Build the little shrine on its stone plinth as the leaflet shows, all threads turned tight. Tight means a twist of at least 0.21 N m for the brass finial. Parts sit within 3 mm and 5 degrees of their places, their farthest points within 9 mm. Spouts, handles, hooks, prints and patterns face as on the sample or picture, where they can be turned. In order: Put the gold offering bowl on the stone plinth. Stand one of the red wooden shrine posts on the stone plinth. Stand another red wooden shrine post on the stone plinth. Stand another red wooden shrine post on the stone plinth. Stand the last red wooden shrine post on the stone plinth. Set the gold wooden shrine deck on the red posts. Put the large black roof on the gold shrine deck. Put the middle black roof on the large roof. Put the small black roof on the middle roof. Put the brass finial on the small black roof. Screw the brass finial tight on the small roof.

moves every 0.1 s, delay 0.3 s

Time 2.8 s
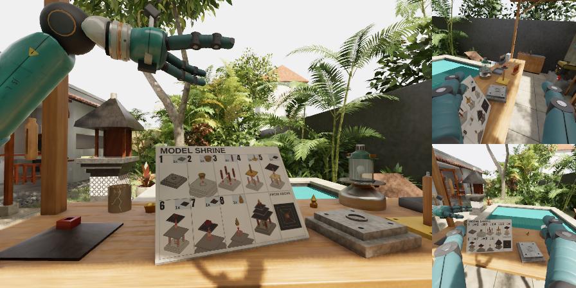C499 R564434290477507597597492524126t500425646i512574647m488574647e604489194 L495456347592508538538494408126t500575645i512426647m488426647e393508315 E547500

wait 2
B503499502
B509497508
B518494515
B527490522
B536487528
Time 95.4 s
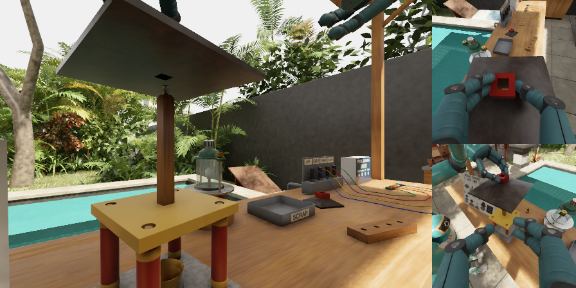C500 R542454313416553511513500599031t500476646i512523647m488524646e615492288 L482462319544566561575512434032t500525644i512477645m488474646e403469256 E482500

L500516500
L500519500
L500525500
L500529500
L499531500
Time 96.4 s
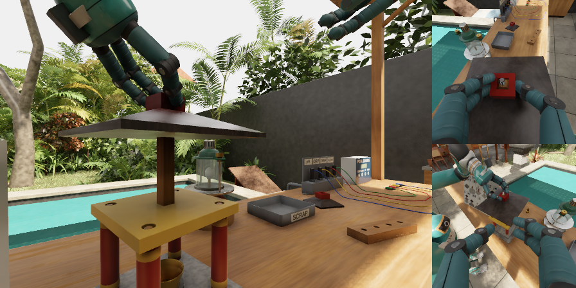C500 R542454313416553511513500599031t500476646i512523647m488524646e616492288 L482488320544565562575512435032t500525644i512477645m488474646e399486253 E482500

L500528500
L500522500
L500515500
L500510500
L500505500
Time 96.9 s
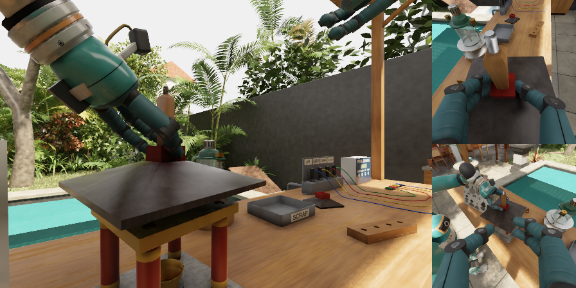C500 R542454313416553511513500599031t500476646i512523647m488524646e616492288 L483503320544564562575512435032t500525644i512477645m488474646e397496249 E482500

hold
hold
hold
L500500500t500490497i500507498m500510497
Lt500501500i500501500m500501500
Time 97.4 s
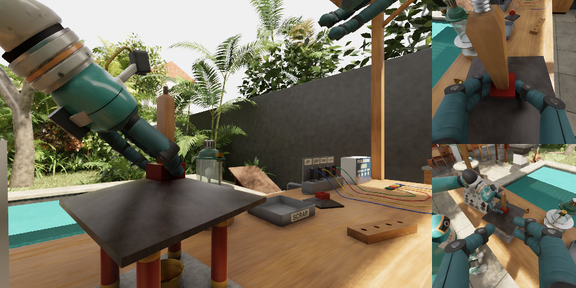C500 R542454313416553511513500599031t500476646i512523647m488524646e616492288 L483506320544564562575512435033t500526645i512477645m488473646e397498249 E482500

Lt500501500i500498500m500499500
Lt500502500i500497500m500498500
Lt500503500i500495500m500497500
Lt500506500i500492501m500495500
Li500493501
Lt500504501
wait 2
Lt500501500i500499500
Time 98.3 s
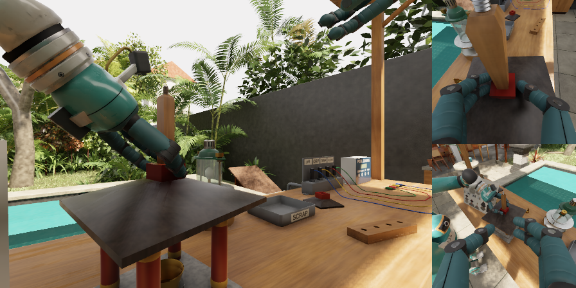C500 R542455313416553511513500599031t500476646i512523647m488524646e615492288 L482506320544565562575512435048t500533645i512468646m488467646e397498249 E482500

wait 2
L500499499
L499497498
L497492495
L494486492
L489480489
L483475487e489488493
L477469486
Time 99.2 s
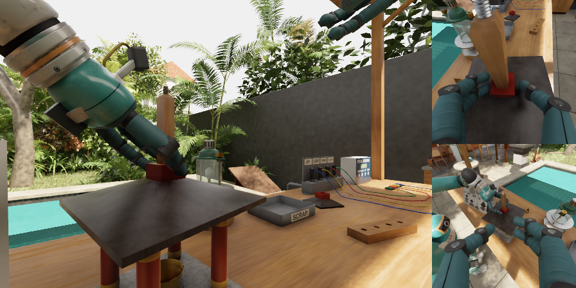C500 R542454313416553511513500599031t500476646i512523647m488524646e615492288 L482504318544565562575512435050t500534645i512467646m488467646e396496248 E482500

L474465487
L478460490
L485458494
L500458501
L514462507
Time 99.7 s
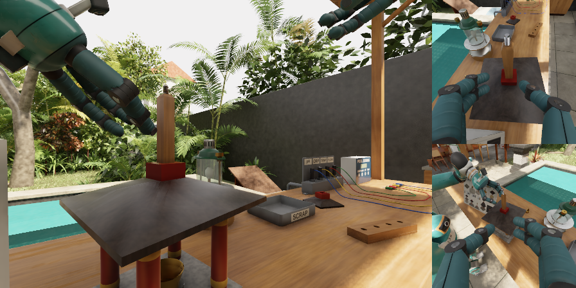C500 R542454313416553511513500599031t500476646i512523647m488524646e616492288 L470485311544564563575512435050t500534645i512467646m488467646e389487243 E482500

L524472510
L526483510
L519492507
L510497504
hold
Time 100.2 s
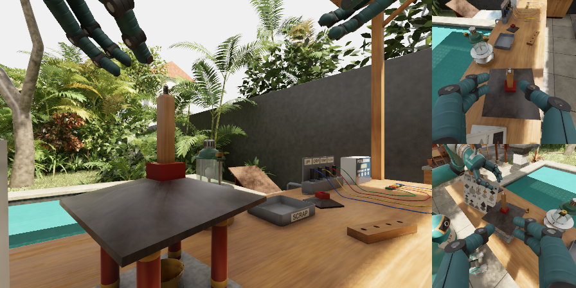C500 R542454313416553511513500599031t500476646i512523647m488524646e615492288 L475469313544565562575512434050t500534645i512467646m488467646e396474251 E482500

hold
hold
hold
B499502499
B498505498
B497510497
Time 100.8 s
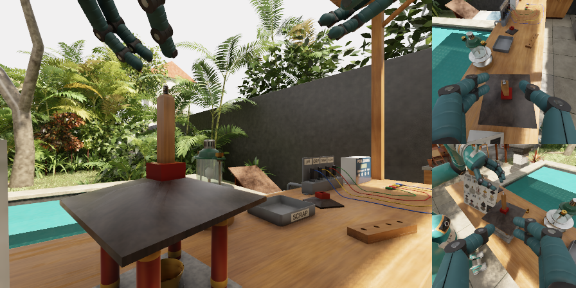C500 R542454313416553511513500599031t500476646i512523647m488524646e615492288 L479468315544565562575512435050t500534645i512467646m488467646e398473253 E482500

B497514495
B496517494
B495520493
B494524491
B493527490
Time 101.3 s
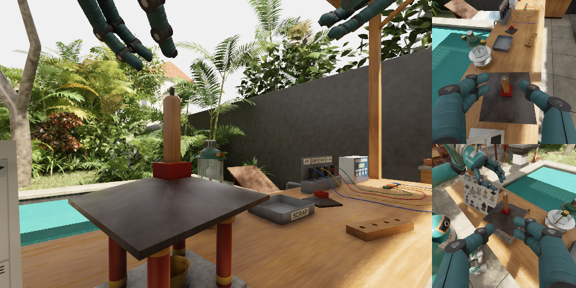C500 R542454313416553511513500599031t500476646i512523647m488524646e616492288 L479468315544565562575512435050t500534645i512467646m488467646e398473253 E482500

B492529489
B492531489
B491534488
L500500500 B491536487
B491537486
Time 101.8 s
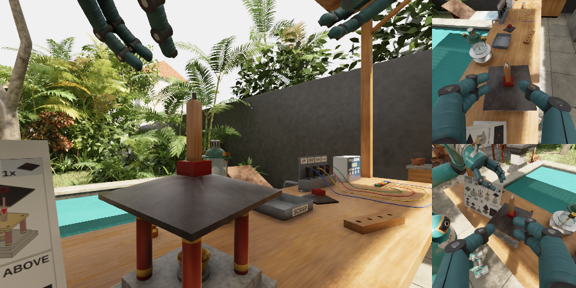C500 R542454313416553511513500599031t500476646i512523647m488524646e615492288 L479468315544565562575512435050t500534645i512467646m488467646e398473253 E482500

B490539486
B490539486
B490539486
B490538486
B490538486
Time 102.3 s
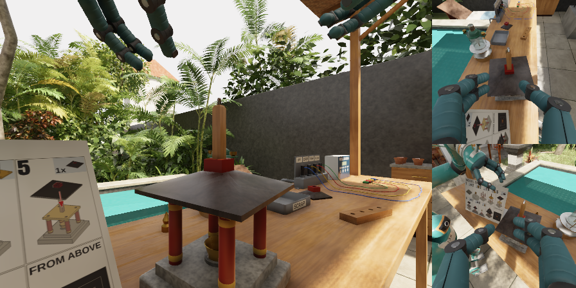C500 R542454313416553511513500599031t500476646i512523647m488524646e617492290 L479468315544565562575512435050t500534645i512467646m488467646e400473253 E482500

B491537486
B491536487
B491535488
B491533488
B492529489
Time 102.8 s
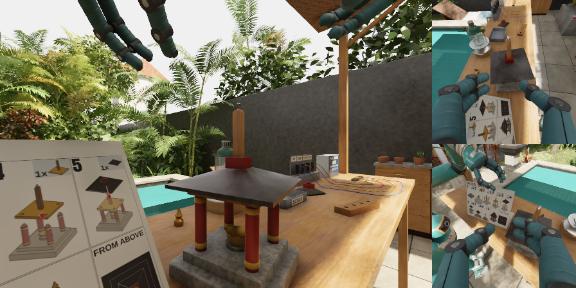C500 R542454313416553511513500599031t500476646i512523647m488524646e616492288 L479468315544565562575512435050t500534645i512467646m488467646e398473253 E482500

B493527490
B494524492
B495521493
B496517494
B496513495
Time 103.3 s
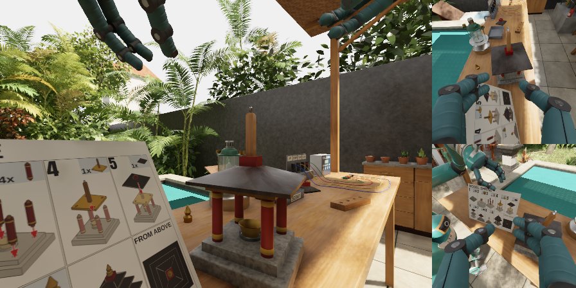C500 R542454313416553511513500599031t500476646i512523647m488524646e615492288 L479468315544565562575512435050t500534645i512467646m488467646e398473253 E482500

B497510496
B498506498
hold
hold
hold
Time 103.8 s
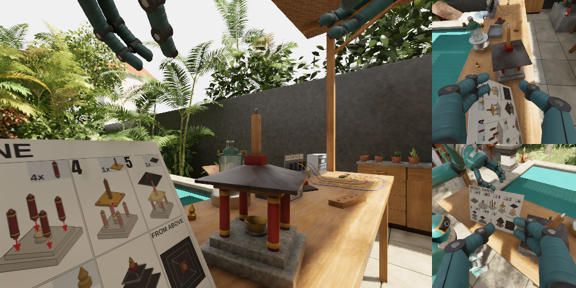C500 R542454313416553511513500599031t500476646i512523647m488524646e616492288 L479468315544565562575512435050t500534645i512467646m488467646e398473253 E482500

hold
hold
hold
hold
L500500500t500501500i500499500m500499500
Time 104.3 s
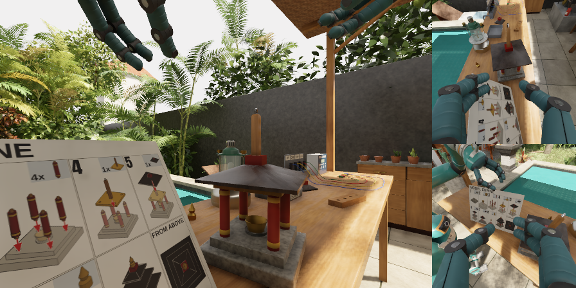C500 R542454313416553511513500599031t500476646i512523647m488524646e616492288 L479468315544565562575512435050t500534645i512467646m488467646e398473253 E482500

L497501500t500502500i500497500m500497500
L492502500t500502500
L481505500
L469508500500501500500
L457513500
L451517500499501500500
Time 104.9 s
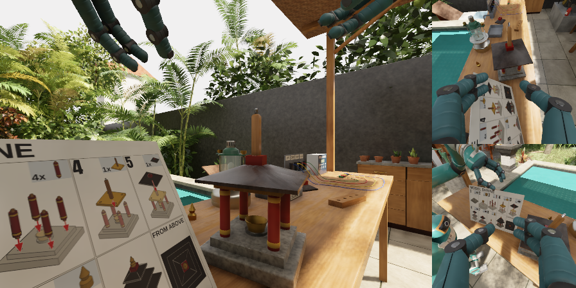C500 R542454313416553511513500599031t500476646i512523647m488524646e615492288 L475469315544565562575512435054t500536645i512465646m488465646e395474250 E482500

L449520500499502500500
L449522500
L449523500500501501500
L449524500500501501500
L450525501499501500500
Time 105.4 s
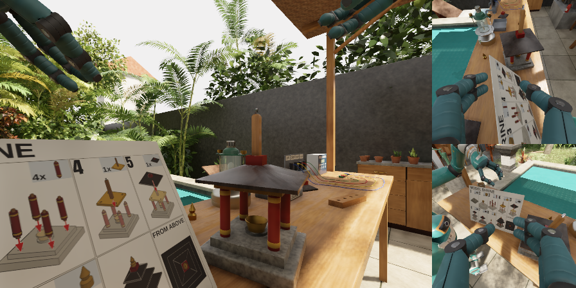C500 R542454313416553511513500599031t500476646i512523647m488524646e616492288 L450478315546565561573512433054t500536645i512465646m488465646e382483235 E482500

L451526501499501500500
L451527501
L452528501500501501500
L453529501500502501500
L454531502
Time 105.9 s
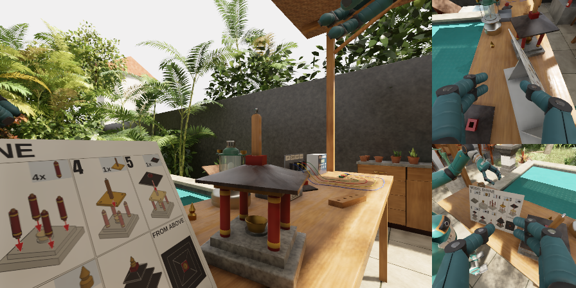C500 R542454313416553511513500599031t500476646i512523647m488524646e616492288 L423492315547566559572511431054t500536645i512465646m488465646e375491219 E482500

L455533502499501500500
L457534502499501500500
L458537503
L461539504500501501500
L466543504499502501500
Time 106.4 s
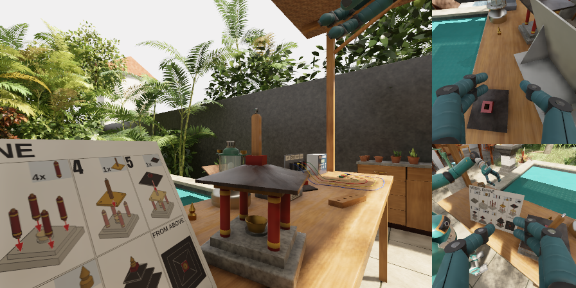C500 R542454313416553511513500599031t500476646i512523647m488524646e616492288 L396511316549566557569511429054t500536645i512465646m488465646e374498213 E482500

L471545505
L480543505
L487538504500500501500
L493527503
L497516502500500500500
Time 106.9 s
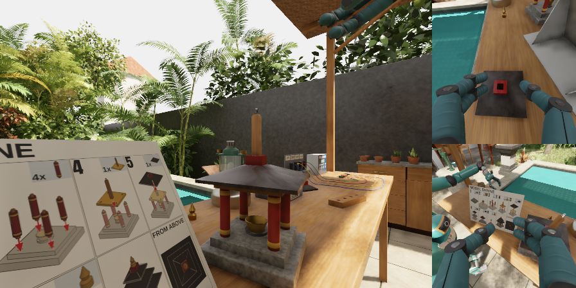C500 R542454313416553511513500599031t500476646i512523647m488524646e616492288 L382531318550567555568510427054t500536645i512465646m488465646e378505216 E482500

L499507501
hold
hold
hold
hold
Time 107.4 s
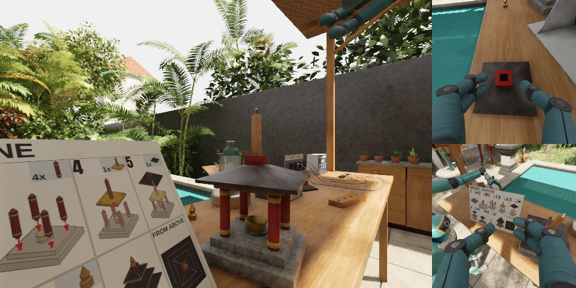C500 R542454313416553511513500599031t500476646i512523647m488524646e616492288 L380540319550567555567510427054t500536645i512465646m488465646e379507218 E482500

L501501501
L502503502
L504509505
L506514508
L508518510
L508519510
L507518509
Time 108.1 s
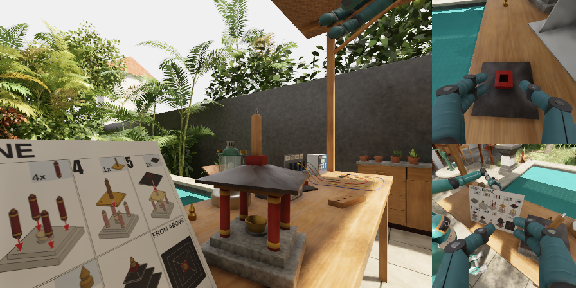C500 R542454313416553511513500599031t500476646i512523647m488524646e616492288 L382543321550567555567510427054t500536645i512465646m488465646e380509219 E482500

L506513507
L503507504
L501503501
L500501500
Lt500496500i500504500m500504500
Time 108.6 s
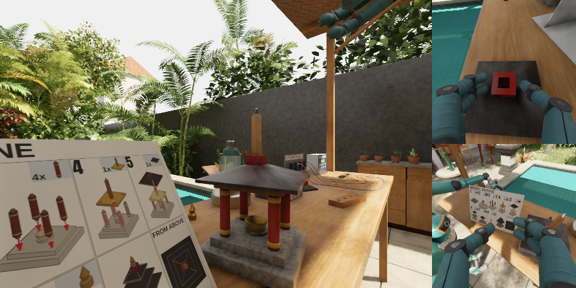C500 R542454313416553511513500599031t500476646i512523647m488524646e615492288 L385551325550567555567510427054t500536645i512465646m488465646e384512223 E482500

Lt500488500i500512500m500512500
Lt500488500m500512500
Lt500499500i500501500m500501500
Lt500495498i500503499m500503499
Lt500486495i500509497m500510497
Lt500477492i500518495m500518495
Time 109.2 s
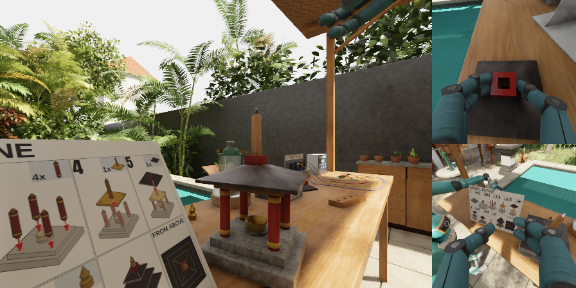C500 R542454313416553511513500599031t500476646i512523647m488524646e615492288 L385551325550567555567510427037t500527646i512474647m488473647e384512223 E482500

Lm500518495
Lt500479493m500519495
Lt500479492
Lm500519494
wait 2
L500499500t500480493i500513497
L500498500
L500492500
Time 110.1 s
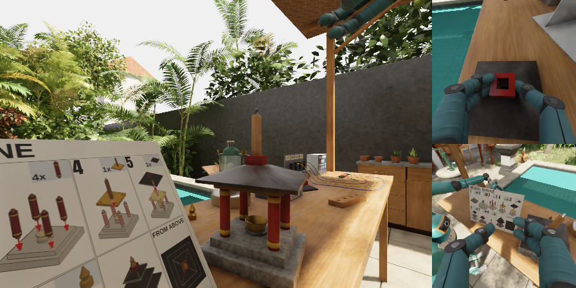C500 R542454313416553511513500599031t500476646i512523647m488524646e615492288 L385551325550567556567511427032t500524645i512477645m488474646e384512223 E482500

L500485499
L498476495t500481493i500512496m500518494e495494496
L496470489t500482494
L492466478i500511497m500517495
L488465468
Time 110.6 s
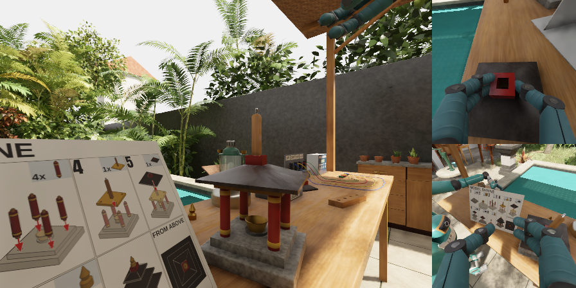C500 R542454313416553511513500599031t500476646i512523647m488524646e616492288 L384543323550567555567510427032t500524645i512477646m488474646e382510222 E482500

L485468460
L484471456500501500500
L483475453
L482477452
L482478451t500483494
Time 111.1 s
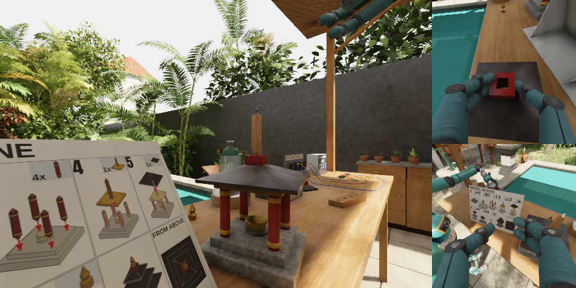C500 R542454313416553511513500599031t500476646i512523647m488524646e616492288 L378528307549567555567511427032t500524645i512477646m488474647e374504205 E482500

L482479453
L484482457
L486486463
L490491474
L494495486
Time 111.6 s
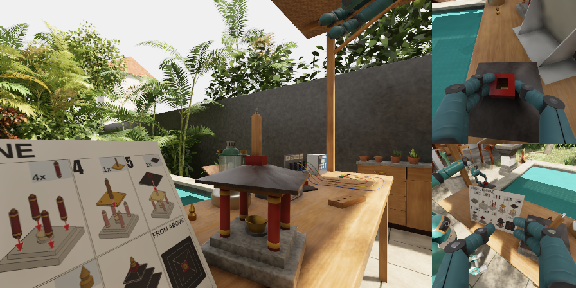C500 R542454313416553511513500599031t500476646i512523647m488524646e615492288 L367516279550567556568511427032t500524645i512477646m488474647e370495184 E482500

L498498494
hold
hold
hold
hold
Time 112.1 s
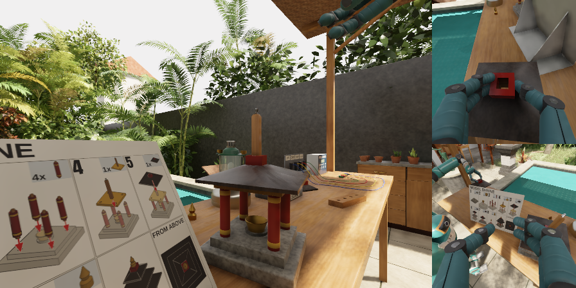C500 R542454313416553511513500599031t500476646i512523647m488524646e615492288 L365514274550567555567510427032t500524645i512477646m488474647e371493178 E482500

hold
B500498503
B500495506
L500499500 B500492508
B499489511
B499487514
B499484517
B499482519
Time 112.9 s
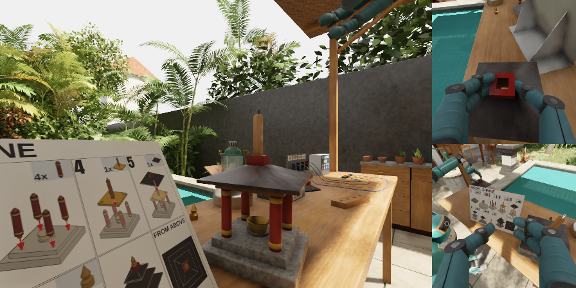C500 R542454313416553511513500599031t500476646i512523647m488524646e616492288 L365514274550567555567510427032t500524645i512477646m488474647e371493178 E482500

B499480521
B499477524
B499475526
B499473529
B500471531
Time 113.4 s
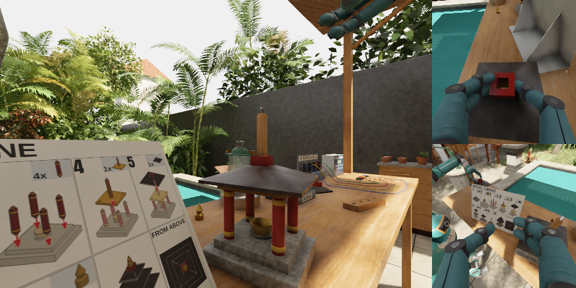C500 R542454313416553511513500599031t500476646i512523647m488524646e616492288 L365514274550567555567510427032t500524645i512477646m488474647e371493178 E482500

B500470533
Lt500484495 B499468534
B499466536
B499465538
B499464539
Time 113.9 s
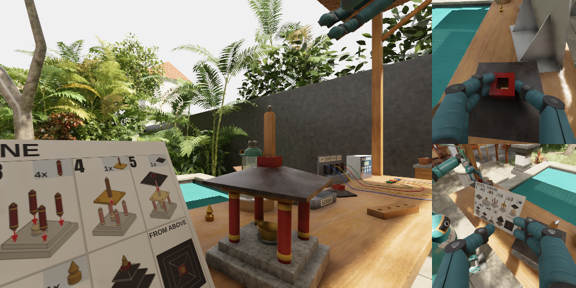C500 R542454313416553511513500599031t500476646i512523647m488524646e616492289 L365514274550567555567510427032t500524645i512477646m488474647e373493176 E482500

B499462540
Li500510497 B499461541
B499461542
Lt500484495 B499460543
B499460543
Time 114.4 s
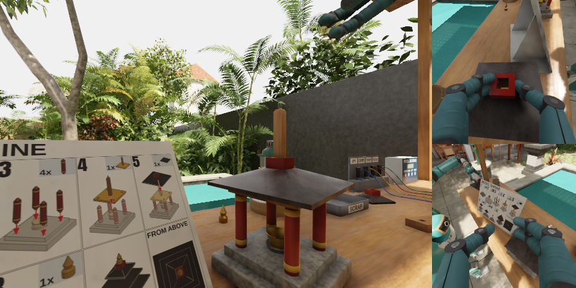C500 R542454313416553511513500599031t500476646i512523647m488524646e616492288 L365514274550566555567510427032t500525645i512477646m488474647e371493178 E482500

B499459543
B499459543
B499460543
B500461543
B500460543
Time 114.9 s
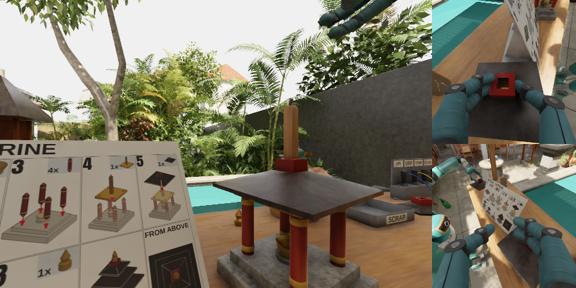C500 R542454313416553511513500599031t500476646i512523647m488524646e616492288 L365514274550566555567510427032t500525645i512477646m488474647e371493178 E482500

B499461542
B499462541
B499463540
B499464538
B499465536
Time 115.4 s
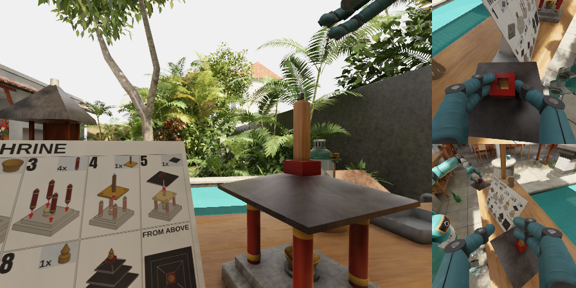C500 R542454313416553511513500599031t500476646i512523647m488524646e616492290 L365514274550567555567510427032t500525645i512477646m488474647e373493176 E482500

B499466536
B499468534
B499470532
B499472530
B499474528
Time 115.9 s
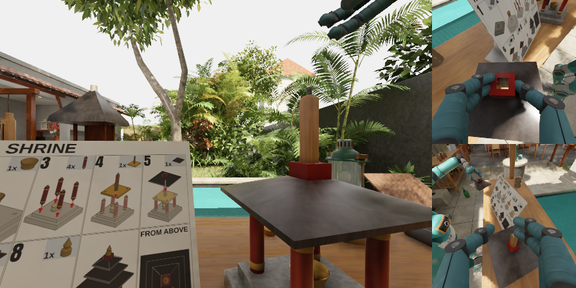C500 R542454313416553511513500599031t500476646i512523647m488524646e615492288 L365514274550567555567510427032t500525645i512477646m488474647e370493178 E482500

B499477525
B499479523
B499481521
B499483519
B500485516
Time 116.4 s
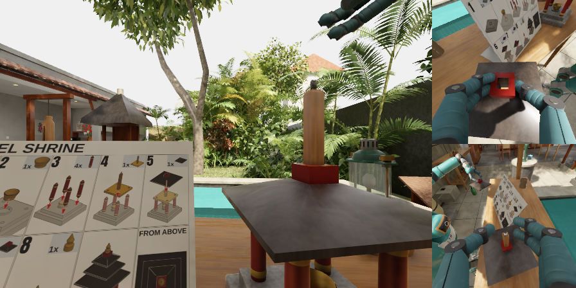C500 R542454313416553511513500599031t500476646i512523647m488524646e616492289 L365514274550567555567510427032t500525645i512477646m488474647e372493177 E482500

B500488512
B500491510
B499493507
B499496504
hold
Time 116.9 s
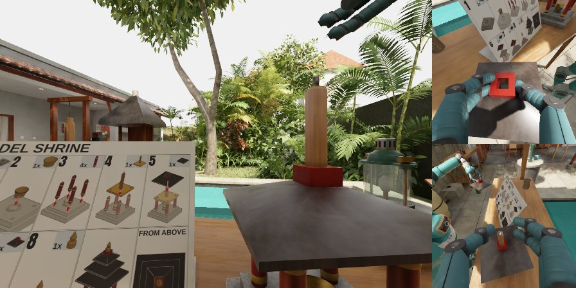C500 R542454313416553511513500599031t500476646i512523647m488524646e615492288 L365514274550567555567510427032t500525645i512477646m488474647e371493177 E482500

hold
hold
L500500500
hold
hold
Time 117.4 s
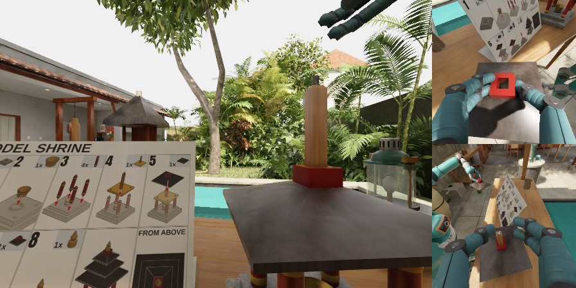C500 R542454313416553511513500599031t500476646i512523647m488524646e616492288 L365514274550567555567510427032t500525645i512477646m488474647e371493178 E482500

hold
R500500500t500499500 L500500500
R503501500500501500500t500491500i500509500m500509500 L502498500
R508502499500502500500t500488500i500512500m500512500 L506494501500501500500
R519506499500506499500e514504486 L515487503500502500500
R530510498499509499500e526505474 L526480506500504500500
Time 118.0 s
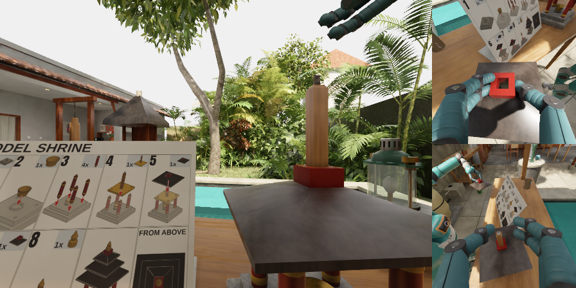C500 R542454313416553511513500599032t500475646i512524647m488524646e616492287 L365514274550567555567510427032t500525645i512477646m488474647e371493178 E482500

R541514497499513499500e528511468 L537475508501505500500
R547518497499515498500e527515464 L545475509500506499500
R549519497499515498500e525516461 L548475510500506499500
R550521497499516498500e525514456 L550477511500506500500
R550522497499516498500e524513453 L551479511501506500500
